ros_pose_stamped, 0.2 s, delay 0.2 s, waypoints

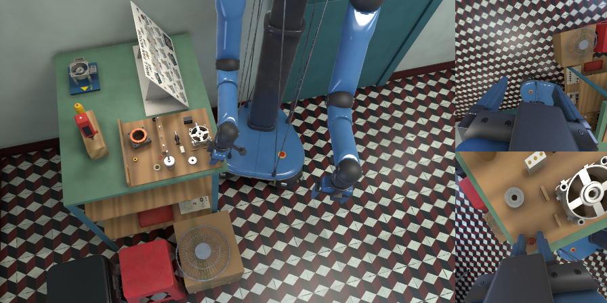R 455 -209 23, 2 -23 -97, -100 -9 0, 26. L 594 231 141, 0 0 -100, 0 -100 0, 94. Base. Camera 1103 -108 1356, -46 -3 -89, -15 99 4
right_pose: {position: {x: 0.4546, y: -0.2093, z: 0.0229}, orientation: {x: 0.735, y: -0.668, z: 0.084, w: 0.078}}
right_gripper: {position: 0.0257}
left_pose: {position: {x: 0.5944, y: 0.2312, z: 0.1415}, orientation: {x: -1.000, y: 0.000, z: 0.000, w: 0.000}}
left_gripper: {position: 0.0940}
base: {forward: 0.0000, left: 0.0000, turn_left: 0.000}

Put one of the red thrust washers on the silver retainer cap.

right_pose: {position: {x: 0.4545, y: -0.2094, z: 0.0227}, orientation: {x: 0.735, y: -0.668, z: 0.087, w: 0.076}}
right_gripper: {position: 0.0207}
left_pose: {position: {x: 0.5944, y: 0.2310, z: 0.1416}, orientation: {x: -1.000, y: 0.000, z: 0.000, w: 0.000}}
base: {forward: 0.0001, left: 0.0001, turn_left: 0.000}
